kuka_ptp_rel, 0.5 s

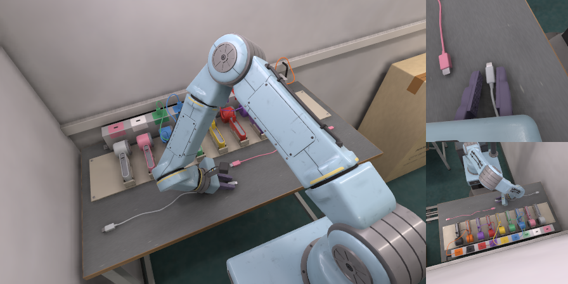R joints -6 66 41 116 -95 108 -18, 385 114 14, -14 -80 -58, -98 17 0, 22. Torso joints 526. Base. Camera 18 260 640, 65 -19 -73, -36 -93 -8

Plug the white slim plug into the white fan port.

PTP_REL {A1 0.06, A2 0.18, A3 -0.09, A4 -0.15, A5 -0.01, A6 -0.23, A7 0.04}
GRIP(0.7)
